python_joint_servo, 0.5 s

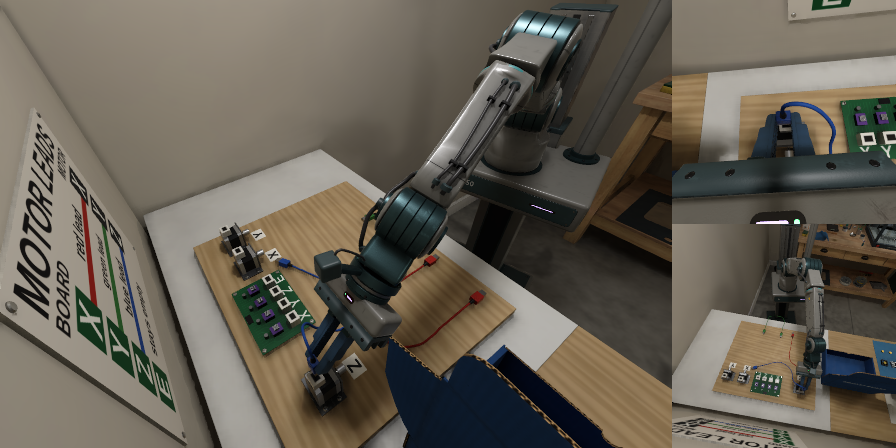R joints -7 54 -8 62 -12 24 28, 863 3 979, 65 -15 -75, -23 -97 0, 16. Torso joints 522. Base. Camera 977 163 1397, -53 -52 -67, -66 75 -5
arm.servo_j([-0.130, 0.944, -0.148, 1.089, -0.217, 0.425, 0.485])
arm.gripper.move(0.016)
torso.move(0.522)
base.move(0.000, 0.000, 0.000)

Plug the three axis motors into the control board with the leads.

arm.servo_j([-0.128, 0.979, -0.154, 1.082, -0.218, 0.407, 0.487])
arm.gripper.move(0.000)
